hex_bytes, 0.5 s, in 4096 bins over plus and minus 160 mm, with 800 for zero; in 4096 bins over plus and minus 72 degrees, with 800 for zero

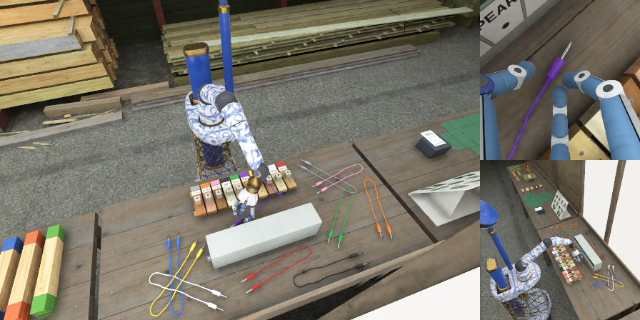R -28 1041 530, -37 86 -35, -63 4 77, 26, tips 0 -39 147, 10 6 147, -10 6 147. Base. Camera 1092, -2 77 64, 100 3 0

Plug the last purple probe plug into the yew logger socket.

7928509B07CE801877EB980086C80179E7D08018557CC7F9800800800
